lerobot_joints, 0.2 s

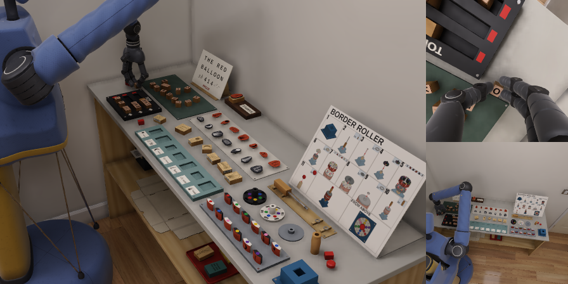R joints 119 -10 -110 108 -56 19 81, 513 290 33, 0 3 -100, -62 78 2, 12, tips 0 -19 177, 15 13 177, -15 18 178. Torso joints 534. Base. Camera 147 -1937 1065, 27 81 -52, 95 -32 0
{"j1.pos": 118.9, "j2.pos": -9.9, "j3.pos": -109.9, "j4.pos": 108.0, "j5.pos": -56.2, "j6.pos": 18.9, "j7.pos": 80.6, "grip.pos": 8, "thumb_x.pos": 0.0, "thumb_y.pos": -18.5, "thumb_z.pos": 176.7, "index_x.pos": 15.2, "index_y.pos": 13.0, "index_z.pos": 177.4, "middle_x.pos": -15.2, "middle_y.pos": 18.1, "middle_z.pos": 178.2, "t1.pos": 534.2, "forward.pos": 0.0, "left.pos": 0.0, "turn_left.pos": 0.0}

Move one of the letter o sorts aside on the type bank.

{"j1.pos": 118.5, "j2.pos": -10.1, "j3.pos": -110.2, "j4.pos": 107.5, "j5.pos": -56.2, "j6.pos": 19.3, "j7.pos": 79.8, "grip.pos": 5, "thumb_x.pos": 0.0, "thumb_y.pos": -16.0, "thumb_z.pos": 176.0, "index_x.pos": 15.2, "index_y.pos": 12.6, "index_z.pos": 177.4, "middle_x.pos": -15.2, "middle_y.pos": 14.4, "middle_z.pos": 177.0, "t1.pos": 534.2, "forward.pos": 0.0, "left.pos": -0.1, "turn_left.pos": 0.0}
